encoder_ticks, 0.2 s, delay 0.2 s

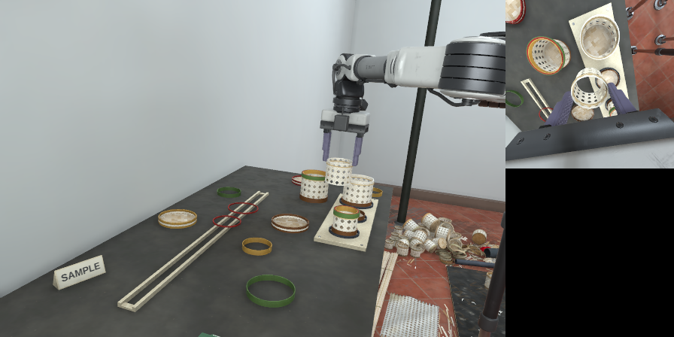R joints -78 93 88 135 87 88 38, 574 61 146, 1 -1 -100, -100 9 -1, 65. Torso joints 612. Base. Camera 434 1045 357, 35 -90 -25, -93 -37 5
1156,3108,3052,3589,3035,3054,2484,65,612,0,0,2048

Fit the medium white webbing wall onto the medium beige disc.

1025,3082,3125,3655,3107,3028,2548,61,612,0,0,2048
